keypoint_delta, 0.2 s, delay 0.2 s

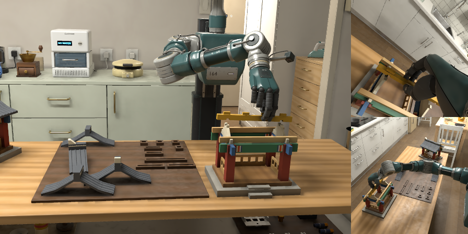R 268 272 1089, -5 100 -4, 12 -4 -99, 5, tips 14 37 124, 23 57 125, 6 57 125, -10 43 56, -22 42 51. Base. Camera 480, 1 25 97, 100 -3 0

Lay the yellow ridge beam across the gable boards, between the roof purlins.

R498508501504500494502500504t501513495i499494498m499493497r500500500l500500500 B500500500
